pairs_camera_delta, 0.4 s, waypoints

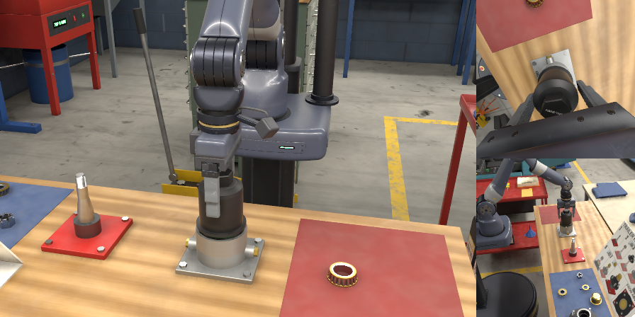R -29 61 840, 0 91 42, -22 41 -88, 83. Base. Camera 540, 0 -90 -43

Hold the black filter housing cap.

position x=+0 y=+0 z=+0 rotation rx=+0.1 ry=+8.2 rz=+4.0 grip=-19 | base forward=+0 left=+0 turn_left=+0.0
